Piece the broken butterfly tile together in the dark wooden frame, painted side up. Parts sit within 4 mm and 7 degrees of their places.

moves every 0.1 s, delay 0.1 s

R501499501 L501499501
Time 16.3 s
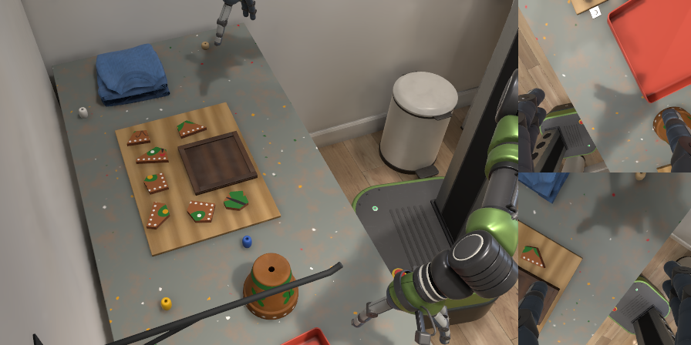C551 R484739569493600499554505584126t500425646i512574647m488574647e583679576 L560739357498600499401499513126t500575645i512426647m488426647e618678432

R500498495501498501500 L504494498
R498496485502495503500 L508485492501499500500
R497492469504489507500 L514473485
R496488453505484511500 L519462479502498500500
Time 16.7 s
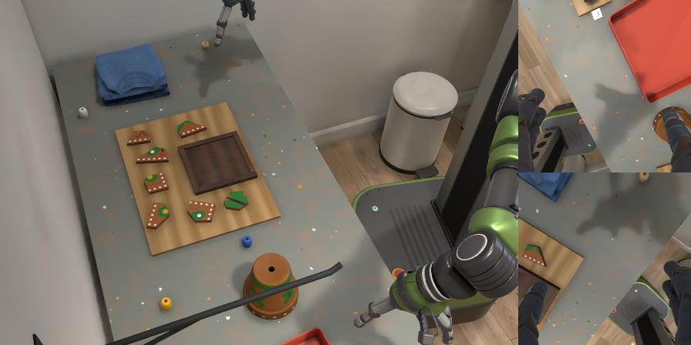C551 R483738566492600500552504585126t500425646i512574647m488574647e583679575 L562737355498600499401499513126t500575645i512426647m488426647e618678431

R497485441507480513500 L520461479501498500500
R499482435507478514500 L518467482501498500500
R502481434506478515500 L513479490
R504480434505478515500
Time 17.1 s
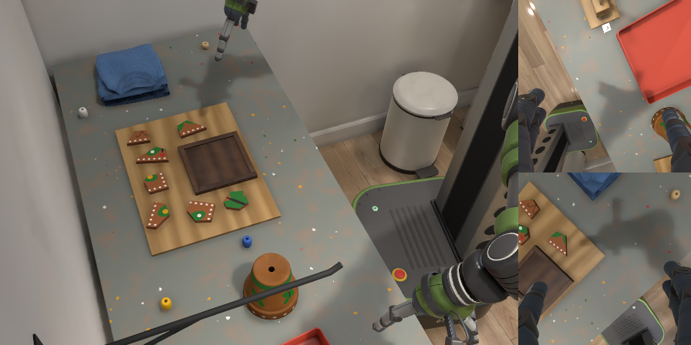C551 R481734547477597504531503595126t500425646i512574647m488574647e585679570 L567725349498600500401498511126t500575645i512426647m488426647e619676427

R508480435505479515500 L503494500
R510480436505479514500
R514479437504480514500
R517478438503480514500
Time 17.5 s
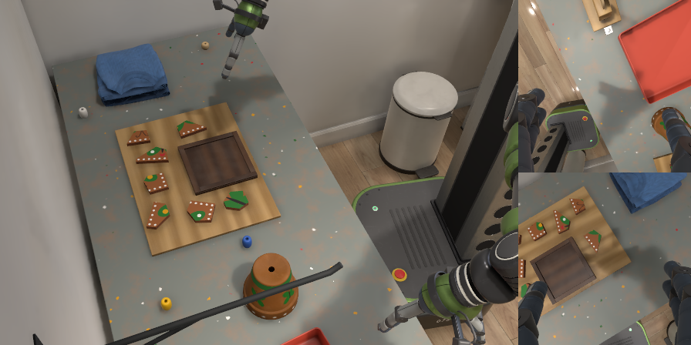C551 R483726523459591503504499600126t500425646i512574647m488574647e590680564 L568723348498600501401498511126t500575645i512426647m488426647e619675426

R519478441502481514500
R520480445502482513500
R517483456502485511500
R514487467501489508500
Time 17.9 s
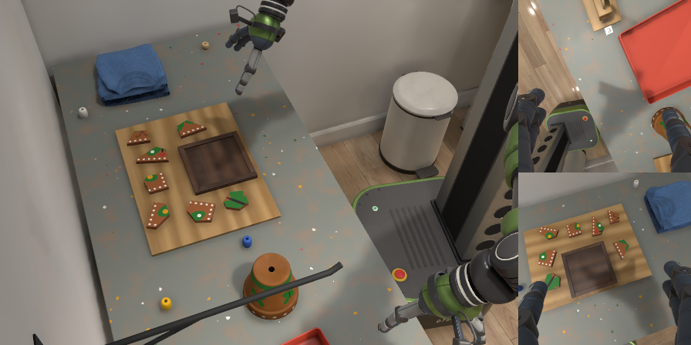C551 R488720506447585497486495599126t500425646i512574647m488574647e593681562 L568724348498600501401498511126t500575645i512426647m488426647e619675426

R509491481500493505500
R505495491
L501499501
hold
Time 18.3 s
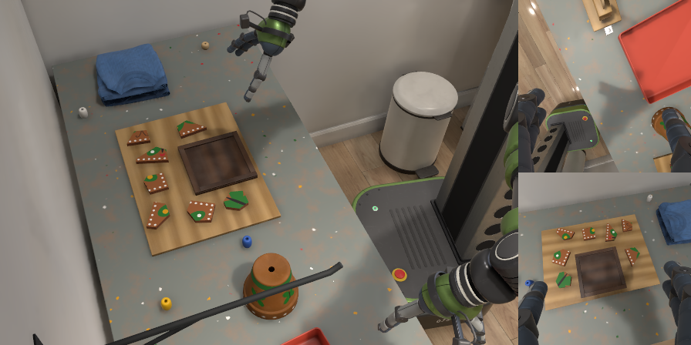C551 R491717499443582493479494598126t500425646i512574647m488574647e594681561 L568724348498600501401498511126t500575645i512426647m488426647e619675426

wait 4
R502499503 L501498502
hold
L502498503
hold
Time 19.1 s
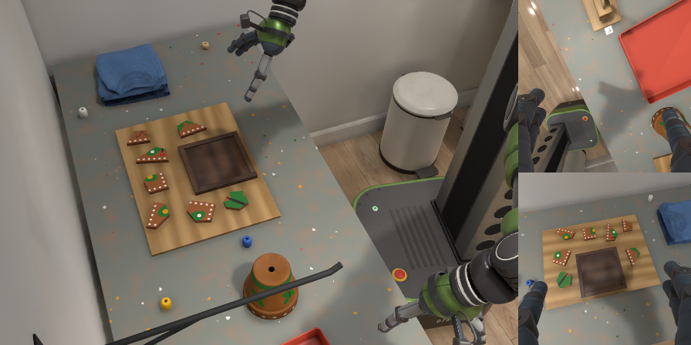C551 R491717499443582493479494598126t500425646i512574647m488574647e595681561 L568723348498600501401498511126t500575645i512426647m488426647e619676426

hold
hold
hold
B502500502
B509499506
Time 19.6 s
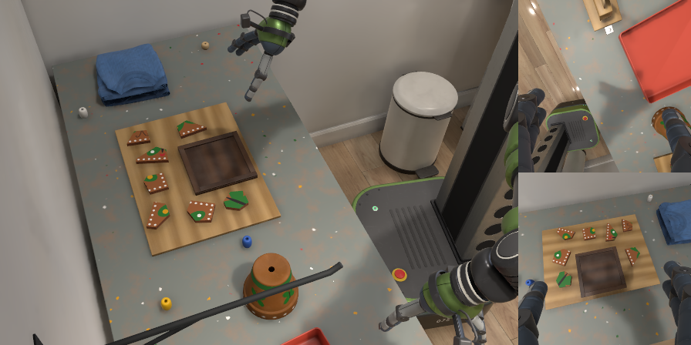C551 R491717499443582493479494598126t500425646i512574647m488574647e595681561 L569723348498600501401498511126t500575645i512426647m488426647e619676426

B518499512
B528498518
B536498523
B544498528
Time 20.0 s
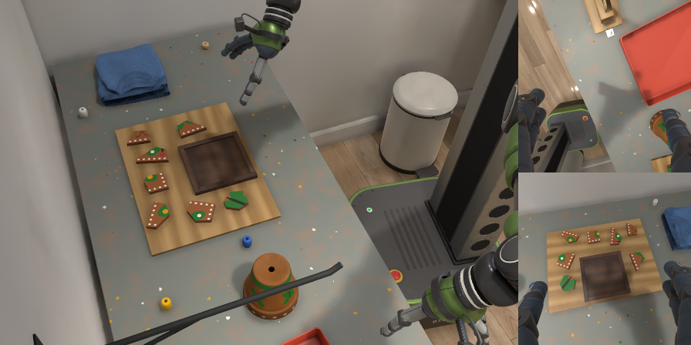C551 R486717494443581491476494597126t500425646i512574647m488574647e587681559 L569723346498600501400498508126t500575645i512426647m488426647e616676425

B550498532
B554497535
B556497536
B557498537
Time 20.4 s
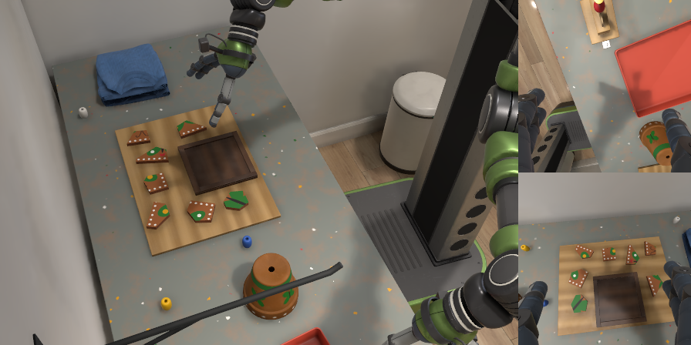C551 R468717477444582486467494594126t500425646i512574647m488574647e564681551 L563723336498600500400498499126t500575645i512426647m488426647e605676420

B556498537
B554498536
L501499501 B551498533
B546498530
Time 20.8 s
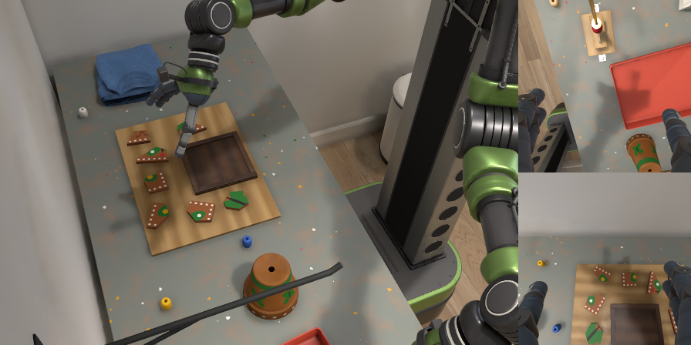C551 R451717455446582480457494590126t500425646i512574647m488574647e538681539 L561723326498600500401498488126t500575645i512426647m488426647e593676413

B539498526
B532498521
B523498515
B514499509
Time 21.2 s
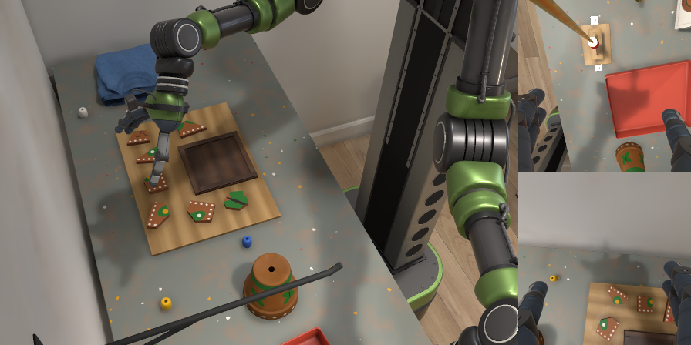C551 R439718437448582476450494587126t500425646i512574647m488574647e521682528 L559724317498600500402499480126t500575645i512426647m488426647e584676407

hold
hold
hold
hold
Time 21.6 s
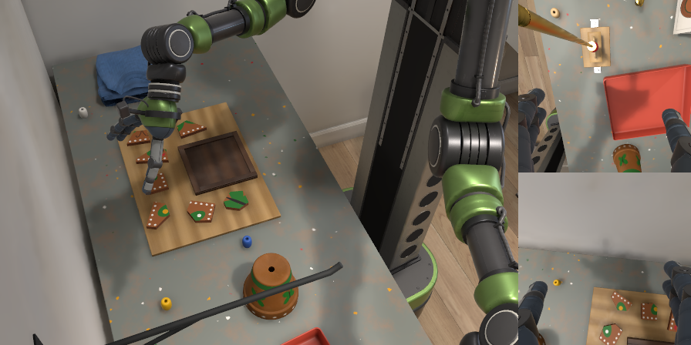C551 R438717434448582475449494586126t500425646i512574647m488574647e517682526 L559723316498600500402498479126t500575645i512426647m488426647e583676406

hold
hold
hold
hold
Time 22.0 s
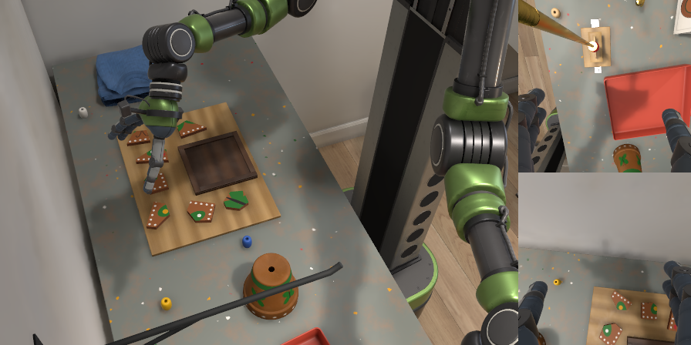C551 R438717434448582475449494586126t500425646i512574647m488574647e517681526 L559723316498600500402498479126t500575645i512426647m488426647e583676405

hold
hold
R501502502 L501501502
R500508501e499508499 L500507501e499508499
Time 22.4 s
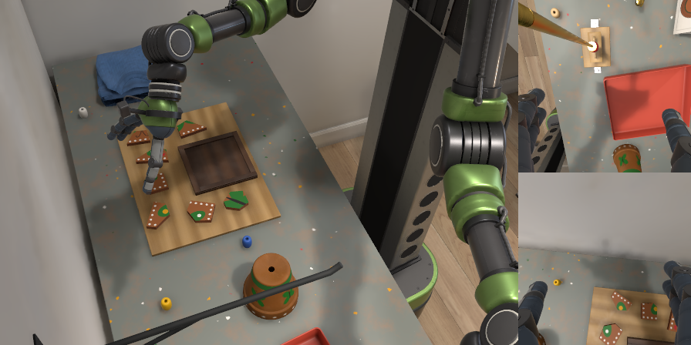C551 R438717434448582475449494586126t500425646i512574647m488574647e517681526 L559723316498600500402498479126t500575645i512426647m488426647e583676406

R499513501e499513499 L499512501e499513499
R499513501e499515499 L499513501e500515499
hold
hold
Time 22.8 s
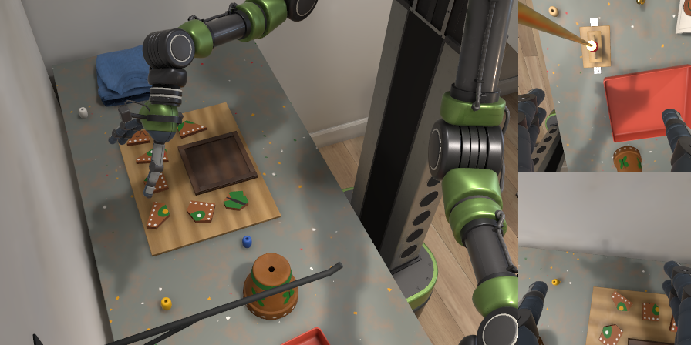C551 R437721434448582475449494586126t500425646i512574647m488574647e517685526 L559727316498600500402498479126t500575645i512426647m488426647e582679405

hold
hold
hold
hold
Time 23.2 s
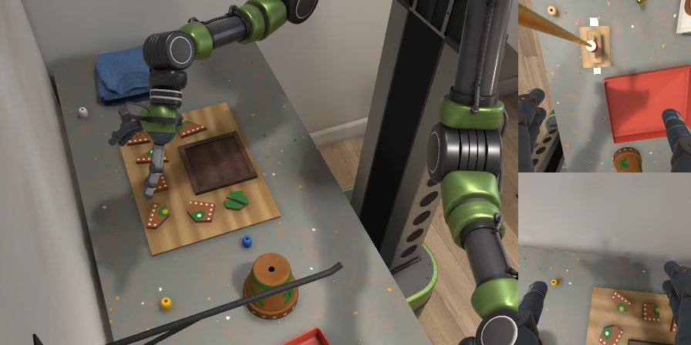C551 R437721434448582475449494586126t500425646i512574647m488574647e517686526 L559727316498600500402498479126t500575645i512426647m488426647e582680406

R505508504500503497500t500502500i500498500m500498500
R510518508499506493500t500511500i500489500m500489500
R518534514499511487500t500512500i500488500m500488500
R523545518499515482500t500511500i500489500m500489500
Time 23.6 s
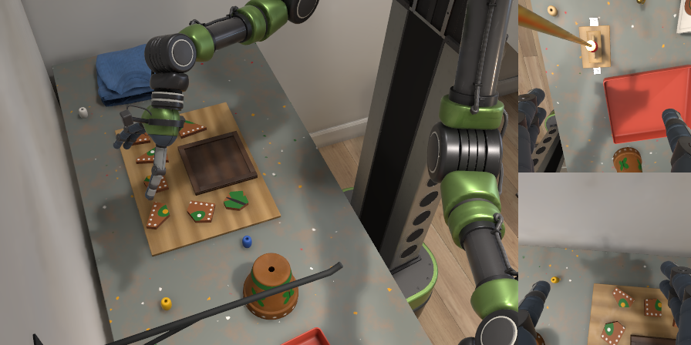C551 R439725435451584477452496588119t500431646i512567647m488567647e517686526 L559728316498600500402498479126t500575645i512426647m488426647e582680405

R526554521499518480500t500510499i500490499m500490499
R528558523500520479500t500511500i500489500m500489500
R529559523501521479500t500511500i500489500m500489500
R529559523502521479500t500512500i500488500m500488500
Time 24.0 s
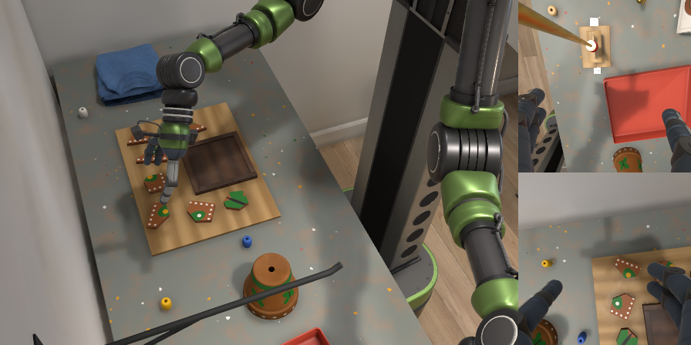C551 R448743442466593484471506596092t500445646i512554647m488554647e521687530 L559728316498600500402498479126t500575645i512426647m488426647e582680405

R529559522503522480500t500511500i500489500m500489500
R528558522504522481500t500501500i500500499m500500499
R527555521505521482500t500509500i500493500m500493500
R525550519505519484500t500503500i500497500m500497500
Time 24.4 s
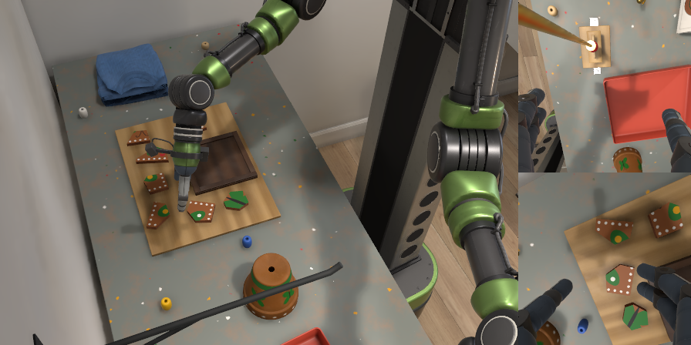C551 R458762449486599494497506600074t500454646i512545647m488545647e522687531 L559728316498600500402498479126t500575645i512426647m488426647e582680405

R520539515505515488500t500504500i500495500m500495500
R514527511504510492500t500508499i500493500m500493500
R508515507502506496500t500519496i500485498m500485498
Rt500505499i500496500m500496500
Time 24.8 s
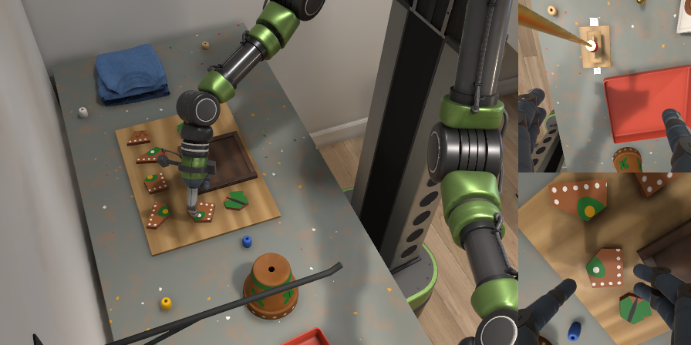C551 R464775453499600500514500599060t500461645i512539647m488539647e522687530 L559728316498600500402498479126t500575645i512426647m488426647e582680405

R502502502500501499500t500494500i500503500m500503500
Rt500489502i500508501m500508501
R500499501
hold
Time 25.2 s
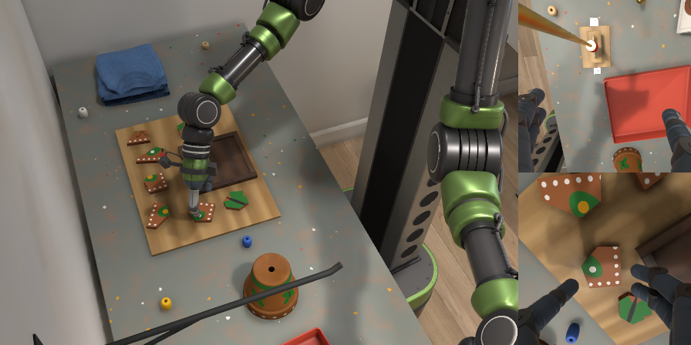C551 R465776454500600501516499599060t500461645i512538647m488538647e521687530 L559728316498600500402498479126t500575645i512426647m488426647e582680405

R500503501t500505500i500495500m500495500
R500510499500499500500t500505500i500495500m500495500
R500516498t500505500i500495500m500495500
R500518499t500501500i500499500m500499500
R500516500t500507499i500495499m500495499
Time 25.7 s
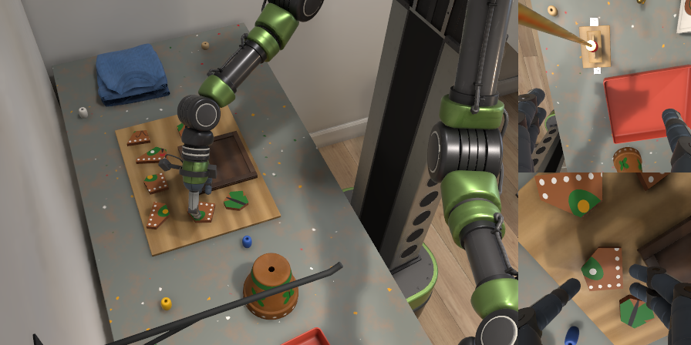C551 R465779453500600501515499599054t500464646i512535647m488535647e520687529 L559728316498600500402498479126t500575645i512426647m488426647e582680405

R501512501t500502500i500497500m500497500
R501509501t500507499i500494499m500494499
R500505501t500499500i500499500m500499500
R500503501
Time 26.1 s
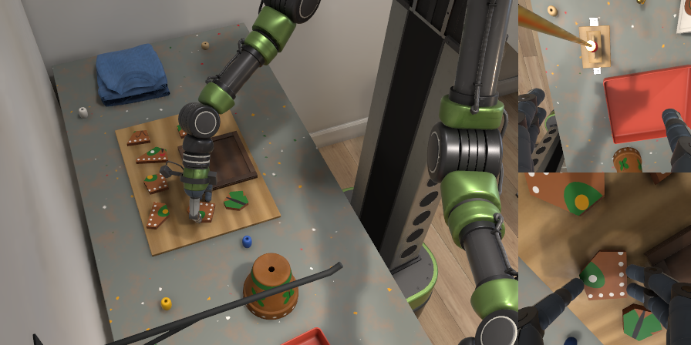C551 R465784453501600501515499599046t500468645i512531646m488531646e518686526 L559728316498600500402498479126t500575645i512426647m488426647e582680405

Ri500502501
Rt500498501m500502501
Rt500498501
Rt500499500m500501500
Rt500506499i500495499m500495499
hold
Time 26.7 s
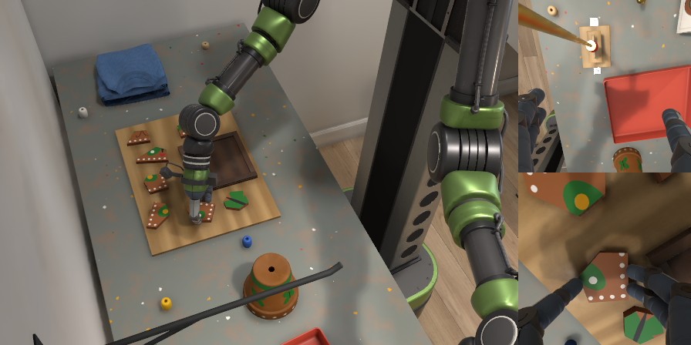C551 R465784453500600501515499599046t500468645i512531647m488531646e518686526 L559728316498600500402498479126t500575645i512426647m488426647e582680405

R501499501
R501498501t500505499
R501497501t500505499i500495499m500496499
R500496502t500505499i500495499m500495499
R500495501t500505499i500495499m500495499
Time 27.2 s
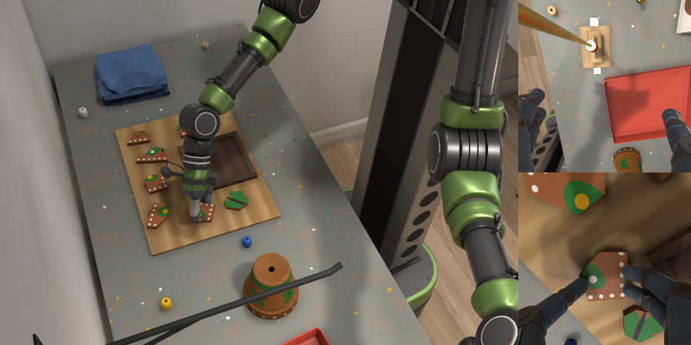C551 R465784453500600501515499599038t500472644i512528646m488528646e518686526 L559728316498600500402498479126t500575645i512426647m488426647e582680405

R500492501t500506499i500494500m500495500
R501489501t500507498i500494499m500494499
R502485507500498501500t500508498i500493499m500493499
R504482516500496500500t500509498
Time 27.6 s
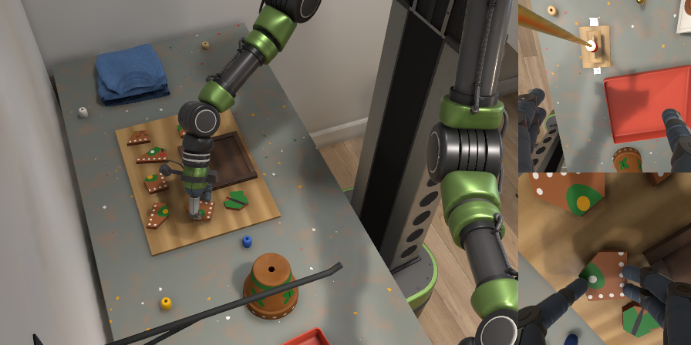C551 R465781453500600501515499599038t500473644i512528646m488527646e519686527 L559728316498600500402498479126t500575645i512426647m488426647e582680405

R508483533500492500500i500492498m500492498
R511487549500487500500t500510497i500491498m500491498
R515492563500483500500t500511497i500490498
R516496569500481500500 L501498502
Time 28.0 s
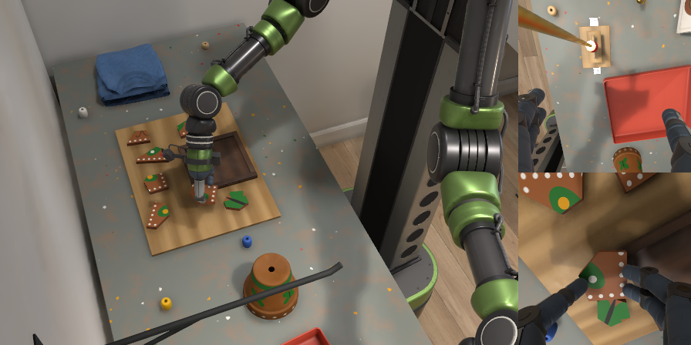C551 R467776464500600501505499600038t500473645i512528646m488527646e525688535 L559728316498600500402498479126t500575645i512426647m488426647e582680405

R517498571500480500500t500513496i500489497m500489497
R517499571500480500500
R516500569500481500500t500515496i500488497m500488497
R515500565500482500500
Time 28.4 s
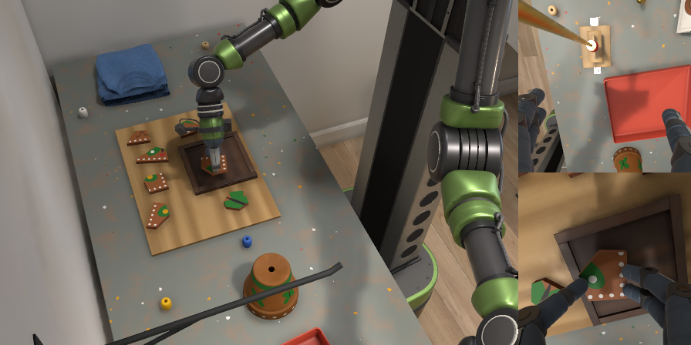C551 R473776487500600500482500598038t500473644i512528647m488527646e537689545 L559727316498600500402498479126t500575645i512426647m488426647e582680405

R513502554501485500500t500516495i500486496m500487496
R510505541501489500500t500517494m500486496
R507508527501493500500
R503508515t500519494i500484496m500484496
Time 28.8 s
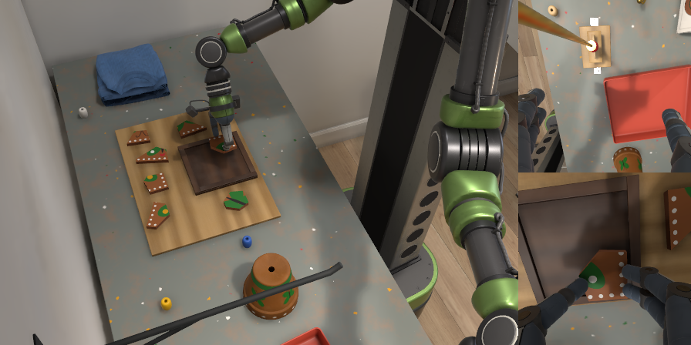C551 R477777503499600500467500594038t500473644i512528647m488527646e546688548 L559727316498600500402498479126t500575645i512426647m488426647e582680405

R502507507
hold
hold
hold
